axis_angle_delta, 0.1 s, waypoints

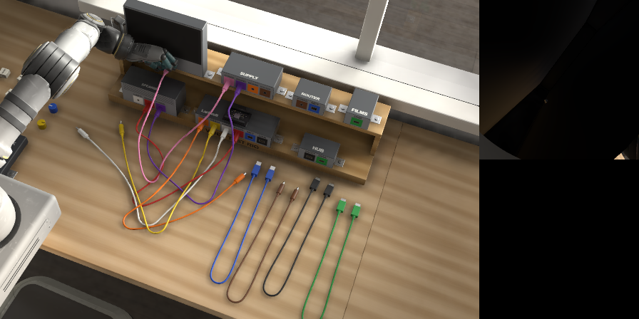R 608 -147 907, 22 -44 -87, 2 -89 46, 0, tips 13 29 90, 15 47 92, 6 37 53. Base. Camera -362 -688 2160, 53 19 -83, 39 -92 4

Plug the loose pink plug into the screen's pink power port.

position: 0.5 0.2 -0.1; rotation: 0.07 0.26 0.96 0.2; gripper: 0.0; thumb: 0.5 2.4 -1.7; index: 0.6 -2.3 -1.9; middle: 0.0 0.0 0.0
base: 0.0 0.0 0.0
